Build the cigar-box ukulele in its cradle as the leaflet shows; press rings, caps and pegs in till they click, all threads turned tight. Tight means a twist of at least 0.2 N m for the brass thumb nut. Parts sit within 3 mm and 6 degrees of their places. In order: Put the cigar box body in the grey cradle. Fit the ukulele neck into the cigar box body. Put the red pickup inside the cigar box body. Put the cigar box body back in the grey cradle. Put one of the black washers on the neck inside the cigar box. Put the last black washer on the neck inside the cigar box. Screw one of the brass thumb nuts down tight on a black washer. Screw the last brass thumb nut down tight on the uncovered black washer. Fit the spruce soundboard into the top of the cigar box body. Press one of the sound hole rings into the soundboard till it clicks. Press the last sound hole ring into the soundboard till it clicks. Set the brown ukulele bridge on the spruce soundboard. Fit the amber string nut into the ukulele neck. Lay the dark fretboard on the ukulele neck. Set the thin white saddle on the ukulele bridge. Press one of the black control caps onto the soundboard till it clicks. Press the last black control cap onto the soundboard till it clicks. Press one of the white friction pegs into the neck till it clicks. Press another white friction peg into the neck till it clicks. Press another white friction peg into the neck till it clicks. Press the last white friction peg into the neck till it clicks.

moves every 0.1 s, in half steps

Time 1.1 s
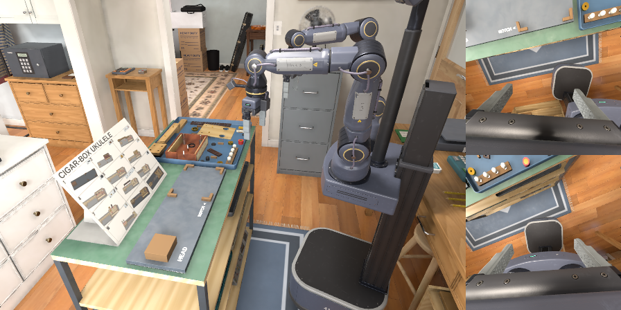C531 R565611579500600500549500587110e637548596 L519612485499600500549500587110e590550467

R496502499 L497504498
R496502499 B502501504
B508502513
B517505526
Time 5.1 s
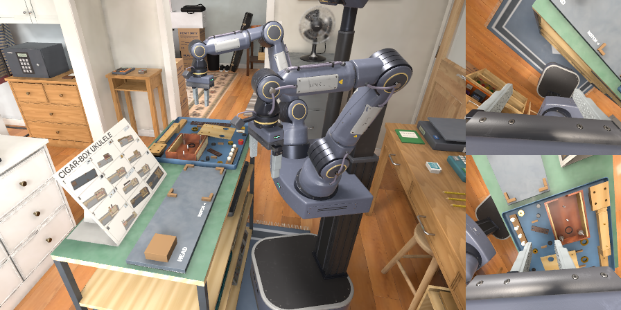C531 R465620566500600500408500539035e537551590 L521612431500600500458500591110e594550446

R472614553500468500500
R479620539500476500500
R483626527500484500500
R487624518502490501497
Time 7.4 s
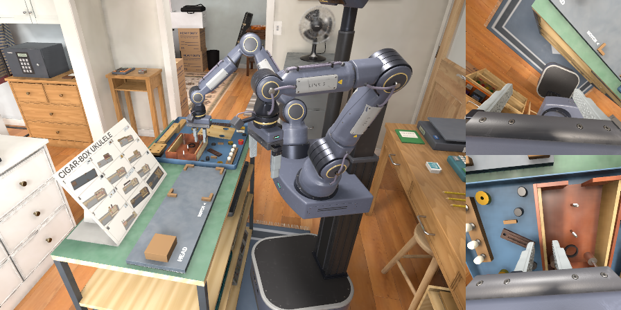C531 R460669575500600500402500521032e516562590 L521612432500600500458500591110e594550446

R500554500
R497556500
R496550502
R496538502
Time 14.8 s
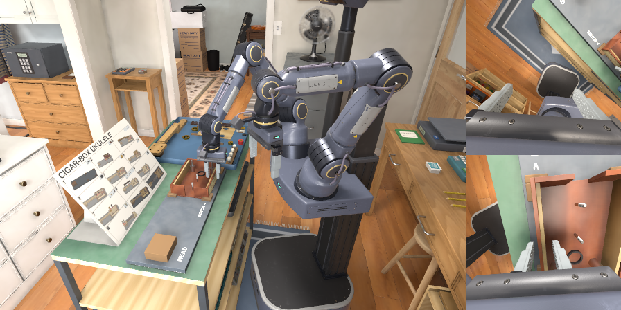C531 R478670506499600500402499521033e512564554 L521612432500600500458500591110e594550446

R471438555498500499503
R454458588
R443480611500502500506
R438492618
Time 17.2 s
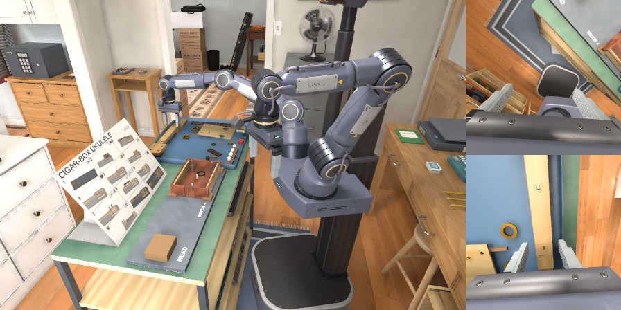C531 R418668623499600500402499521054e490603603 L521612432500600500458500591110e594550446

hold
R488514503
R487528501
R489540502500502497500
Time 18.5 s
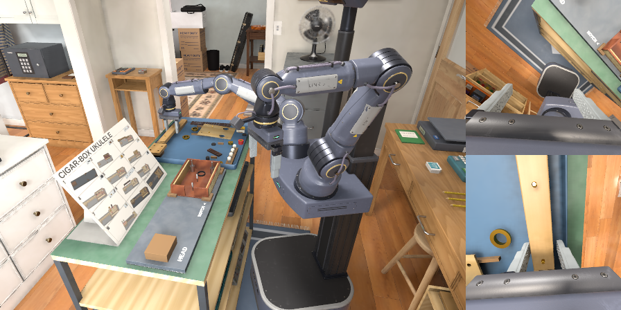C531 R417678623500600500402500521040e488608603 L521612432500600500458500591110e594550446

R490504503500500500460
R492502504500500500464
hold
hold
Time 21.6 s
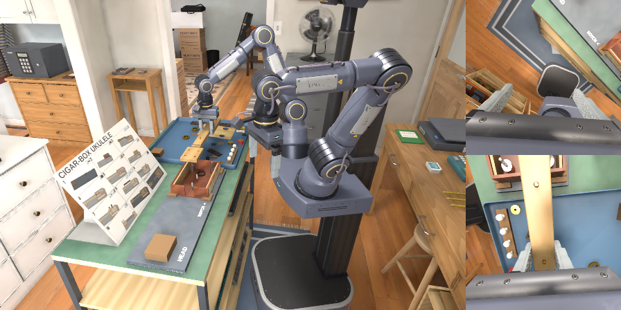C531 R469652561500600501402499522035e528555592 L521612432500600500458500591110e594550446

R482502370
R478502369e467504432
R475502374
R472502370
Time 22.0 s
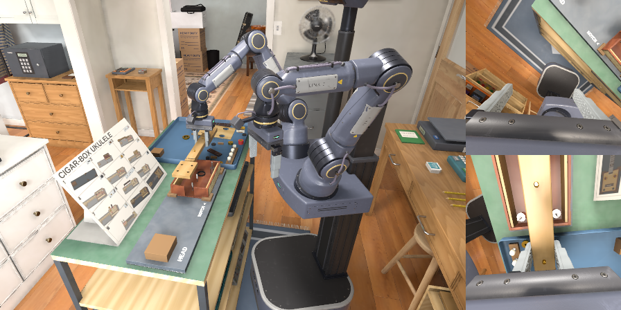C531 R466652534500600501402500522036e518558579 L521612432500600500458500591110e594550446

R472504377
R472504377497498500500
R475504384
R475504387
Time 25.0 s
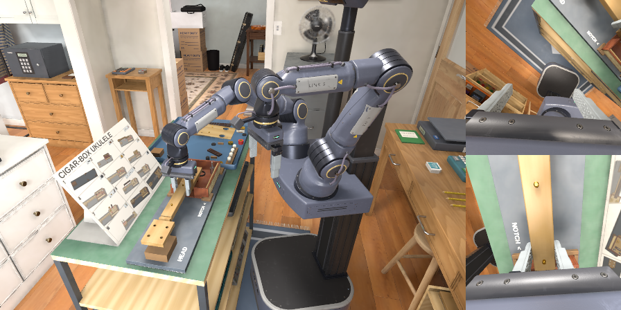C531 R453664468500600500402500520035e500591529 L521612432500600500458500591110e594550446

R497512500
R496514502
R498512503
R499512502
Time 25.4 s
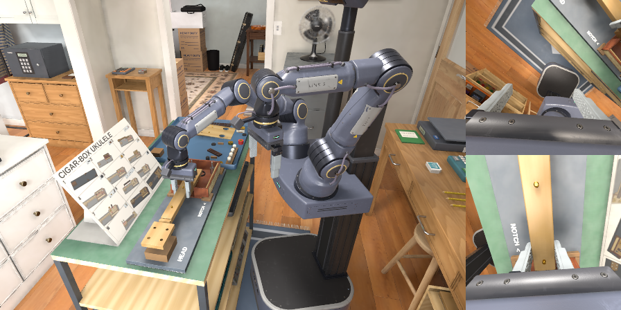C531 R453666468500600500402500520035e500592529 L521612432500600500458500591110e594550446

R497512500
R497514500
R498514503
R499514502
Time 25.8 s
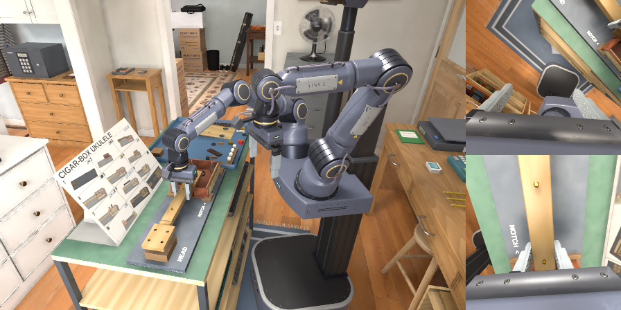C531 R453668468500600500402500520035e500593529 L521612432500600500458500591110e594550446

R497512500
R497512500
R499512502
R499514502
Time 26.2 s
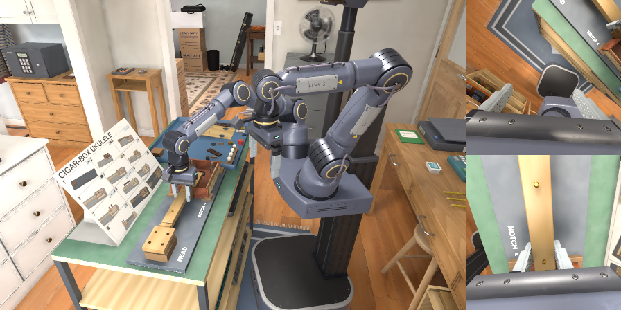C531 R453670468500600500402500520035e499594528 L521612432500600500458500591110e594550446

R496512502
R496512502
R497512500
R499514502
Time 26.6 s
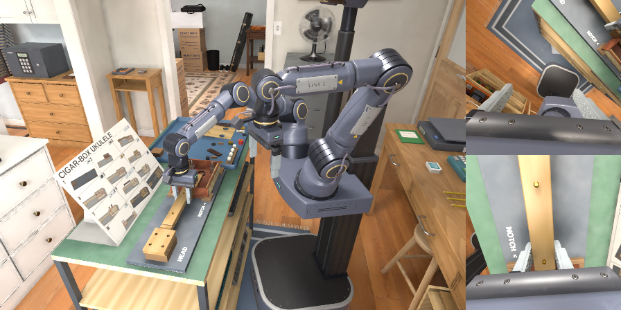C531 R453673468500600500402500520035e499595528 L521612432500600500458500591110e594550446

R499512502
R499508502
hold
hold
R497506500498500499510
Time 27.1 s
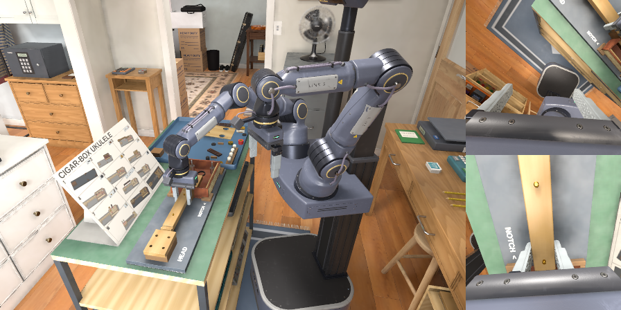C531 R453674468500600500402500520035e499595528 L521612432500600500458500591110e594550446

hold
hold
hold
hold
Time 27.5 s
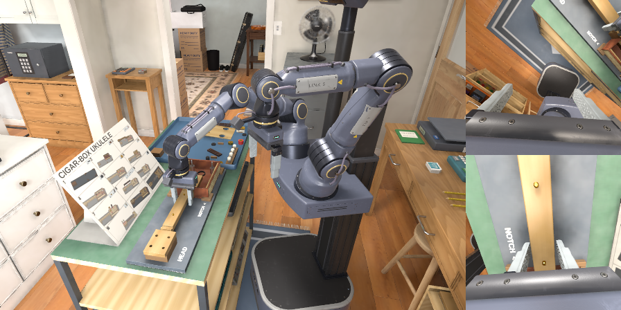C531 R453674468500600500402500520045e499596528 L521612432500600500458500591110e594550446

R499502502500500500500
R499492502
R498474503
R493452507
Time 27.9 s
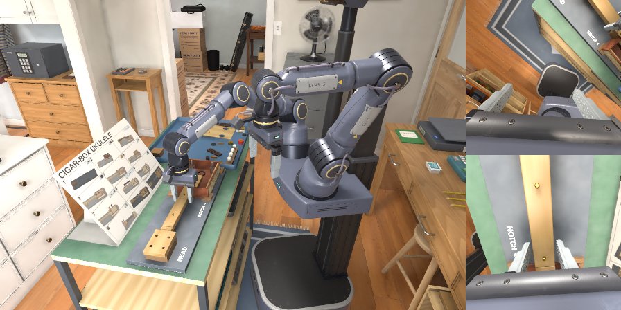C531 R453670468500600500402500520045e499594528 L521612432500600500458500591110e594550446

R486432517500504500500
R469436540500508500500
R445462574500514500500
R426490600500520500497
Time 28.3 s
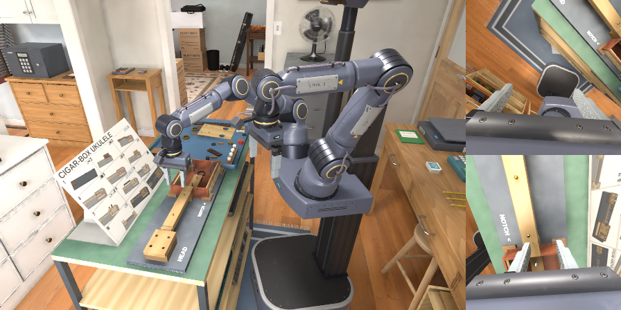C531 R445659478499600500404499527045e499590534 L521612432500600500458500591110e594550446

R421502611500522500500
R430504612500524500500
R450504619501528498500
R476504623501532498500
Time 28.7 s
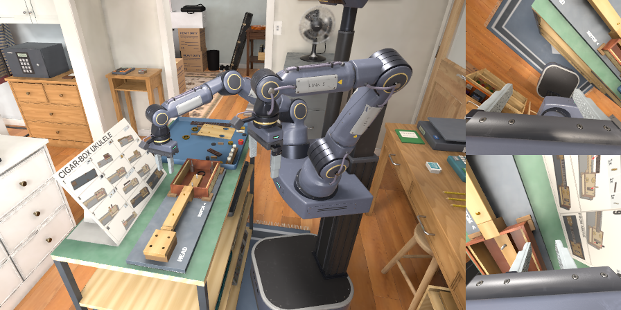C531 R432659506500600500412500548042e493586550 L521612432500600500458500591110e595550446

R505502627500538500500
R533504622500540500500
R552504616500540500500
R565504612500540500500
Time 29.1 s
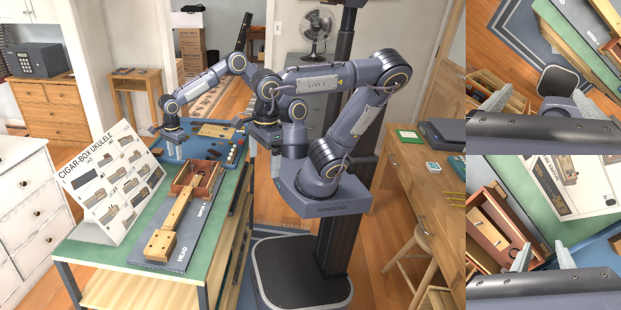C531 R440659528499600500428500569042e499574563 L521612432500600500458500591110e595550446

R575502608498542499500
R583504601500540497500
R588504600501540498500
R590504594501540498500
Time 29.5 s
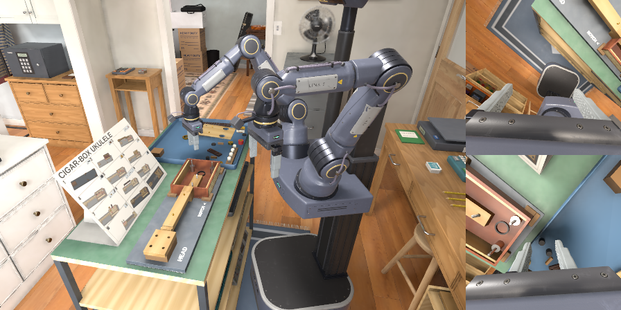C531 R461659551499600500454500589042e517559580 L521612432500600500458500591110e594550446

R594504592500540497500
R594506589500538497497
R592506588501538498500
R594508589501538498500
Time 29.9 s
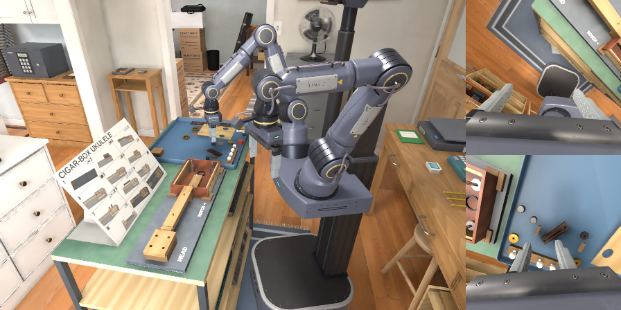C531 R478660568499600500478500597041e530553587 L521612432500600500458500591110e594550446

R595512590500538497500
R594518589500538497500
R591524587500538497500
R587532584501536498500
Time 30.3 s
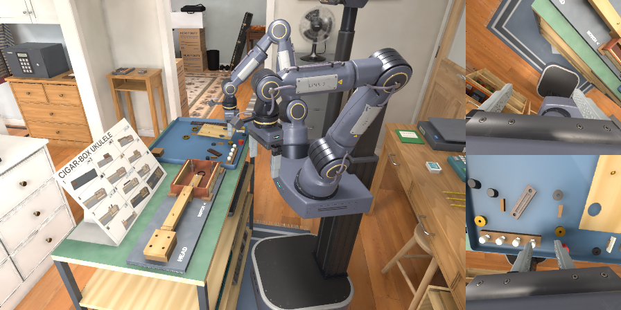C531 R498663587500600499506501600039e546550596 L521612432500600500458500591110e594550446

R577542575501532498500
R557548555501524498500
R533548533501514498500
R513538516
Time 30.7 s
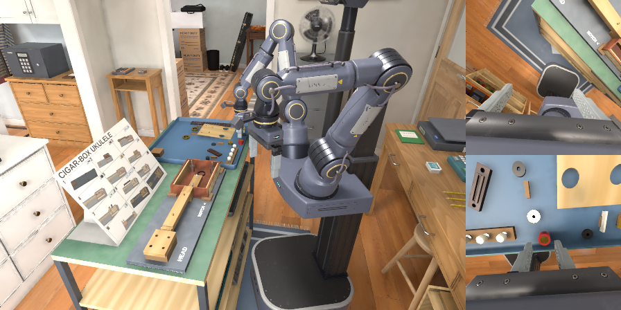C531 R509672596500600500521500598039e550550598 L521612432500600500458500591110e594550446

R500520507498502499500
hold
hold
R498504503
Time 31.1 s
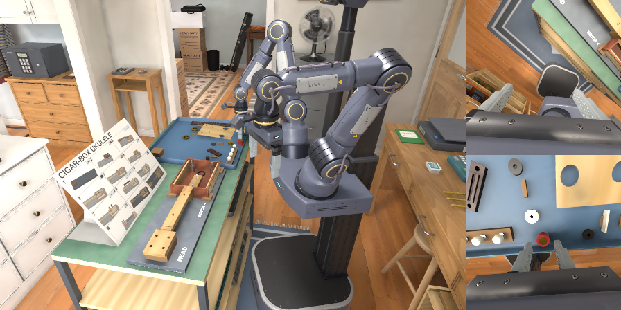C531 R510673597500600500521500598039e548551598 L521612432500600500458500591110e594550446

R496514502
R496530502500498500500
R495542504
R495542504
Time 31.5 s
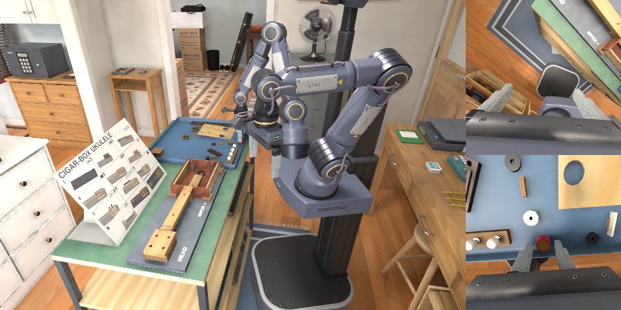C531 R509679597500600500520500598039e542552597 L521612432500600500458500591110e594550446

R495534504
hold
hold
hold
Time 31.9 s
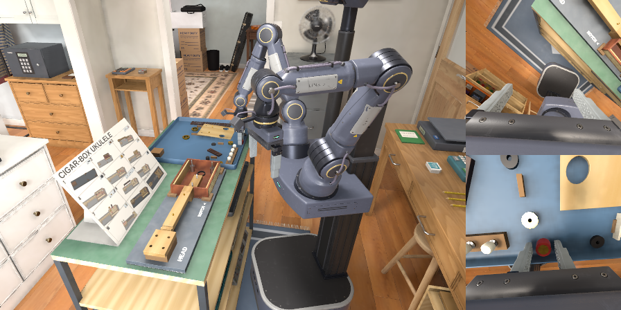C531 R509682597500600500520500598039e537553598 L521612432500600500458500591110e594550446

R497504505501500498461
R497506505
hold
hold
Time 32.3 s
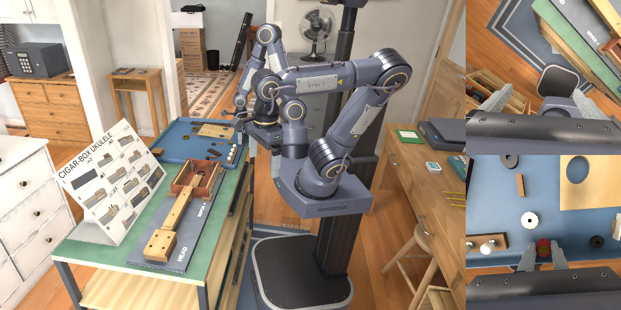C531 R509682597500600500520500598026e536554597 L521612432500600500458500591110e594550446

hold
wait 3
R496486502
R491462499
R478438487
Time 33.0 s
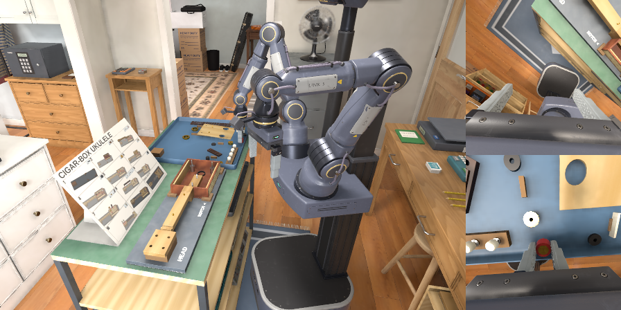C531 R509676596500600500521500598026e545551597 L521612432500600500458500591110e594550446

R459428471
R433434450
R414452434
R403472423
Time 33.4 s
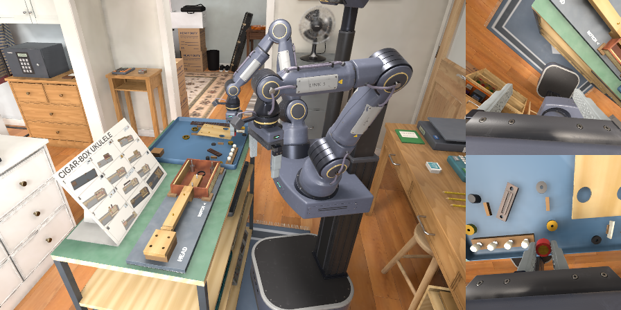C531 R497664586500600501520499598026e546550596 L521612432500600500458500591110e594550446

R399486418
R400496416
R402500413
R406502408
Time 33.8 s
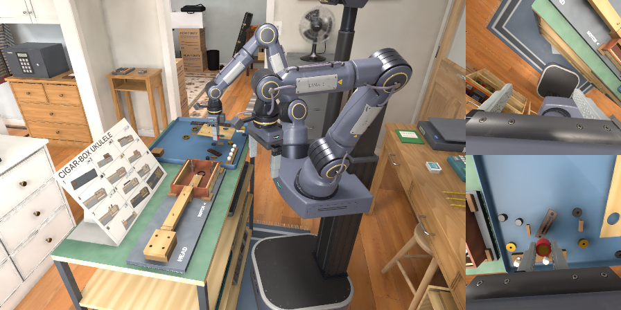C531 R477661568501600501520499598026e530553586 L521612432500600500458500591110e594550446

R412504403499500502500
R427504396
R441504389
R470504383
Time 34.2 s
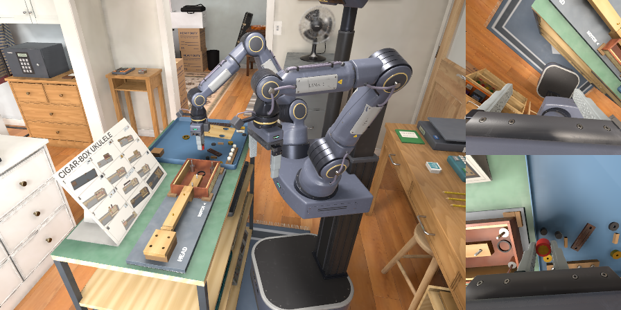C531 R462661546500600500521500598026e516559573 L521612432500600500458500591110e594550446

R498508386
R514524394
R515538420
R509546453
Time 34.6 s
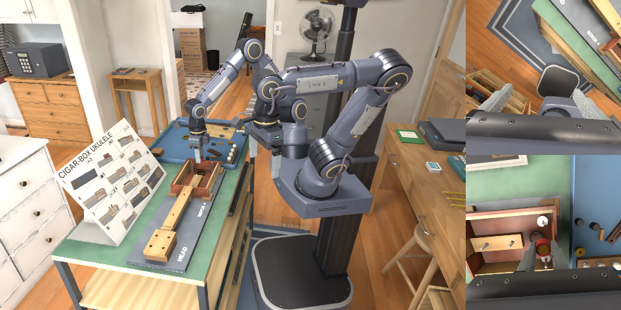C531 R464665524500600501521499598026e513562561 L521612432500600500458500591110e594550446

R503542478
R500528497
hold
R496504502
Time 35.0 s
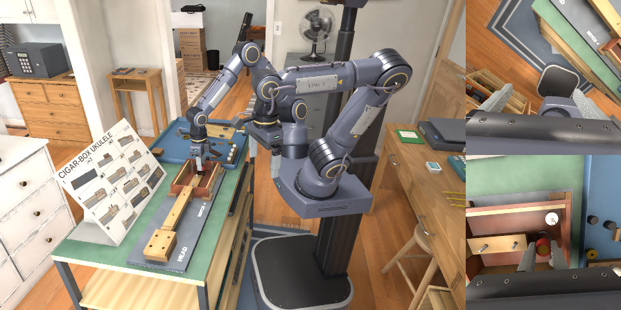C531 R465671521500600500521500598026e511564558 L521612432500600500458500591110e594550446

hold
R497504500
R497508500
R496512502
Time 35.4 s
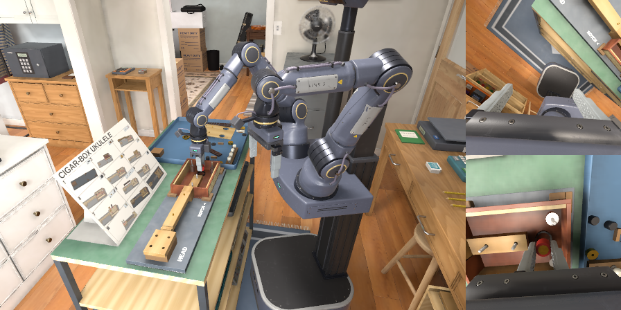C531 R465671521500600500520500598026e511564558 L521612432500600500458500591110e594550446

R496514502
R496514502
R496512502
R494512501
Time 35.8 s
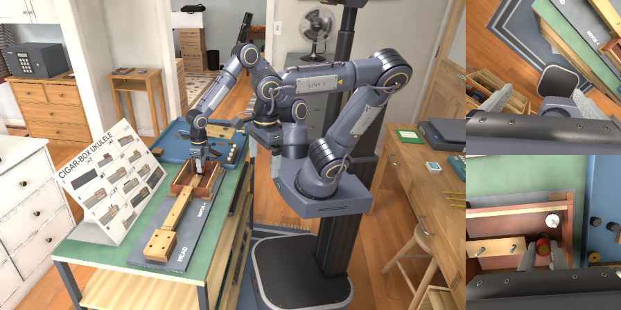C531 R465674521500600500520500598026e510565558 L521612432500600500458500591110e594550446

R494514501
R496514502
R497512500
R497510500
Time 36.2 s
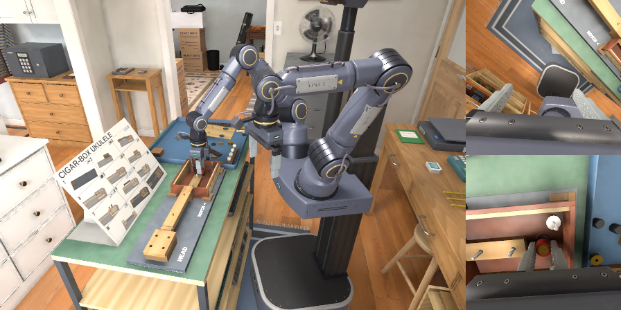C531 R465676521500600500520500598026e509566557 L521612432500600500458500591110e594550446

R497508500
R498508503
R498510503
R496510502
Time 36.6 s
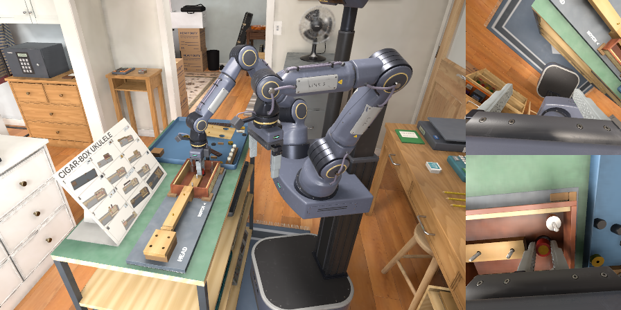C531 R465677521500600500520500598026e508567557 L521612432500600500458500591110e594550446

R497510500
R497508500
R498504503 L498502503
hold
R497504500
R497504500
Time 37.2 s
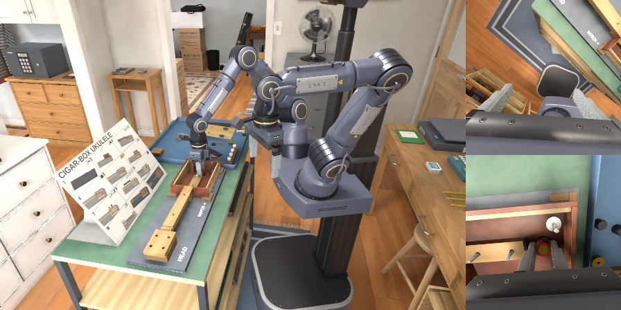C531 R464677521500600500520500598026e508567556 L521612432500600500458500591110e595550446

hold
hold
R499504502500500500510
hold
R497504500
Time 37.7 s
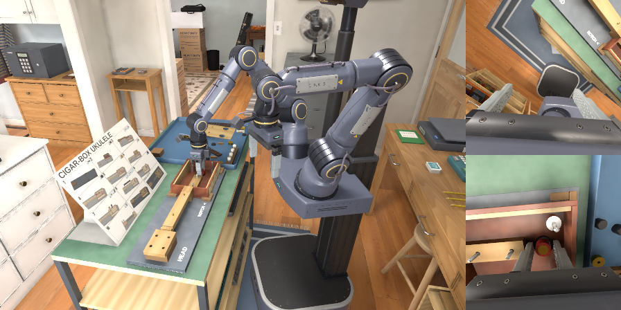C531 R465677521500600500521500598036e508567556 L521612432500600500458500591110e595550446

hold
hold
R496490502
R498470503
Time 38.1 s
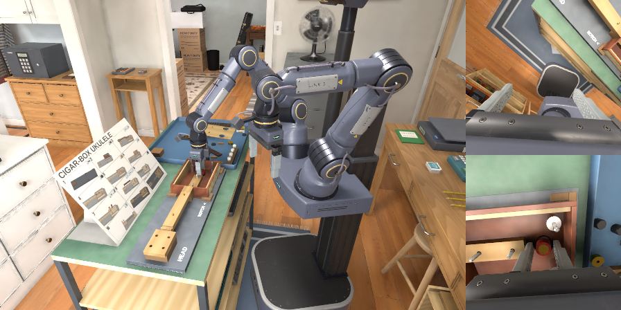C531 R464676521500600500521500598036e508567556 L521612432500600500458500591110e595550446

R500454520
R505446548
R508454582
R514474615
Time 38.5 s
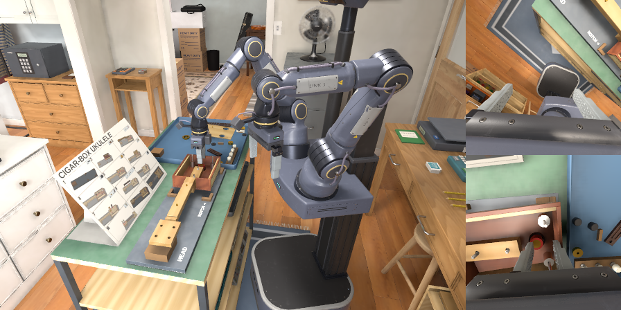C531 R466665532500600500520501598036e514560564 L521612431500600501458500591110e595550446

R518494643
R518504636
R515506631
R515506631
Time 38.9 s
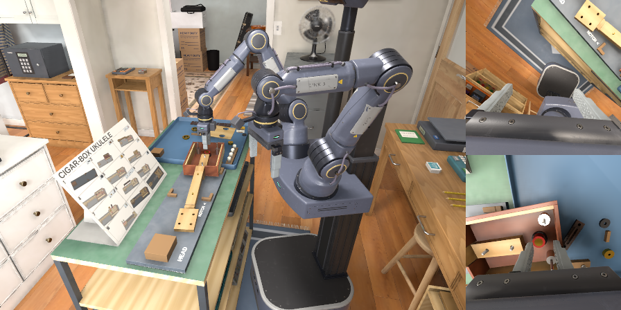C531 R470665560500600500520501598035e521556580 L521612432500600500458500591110e594550446

R516510632
R515514631
R515524621
R511534611500502500500
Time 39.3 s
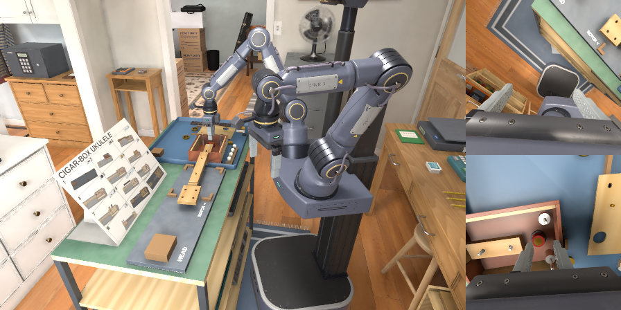C531 R473669589500600499521501598036e525557593 L521612432500600500458500591110e594550446

R507540579
R502542548
R501544530
hold
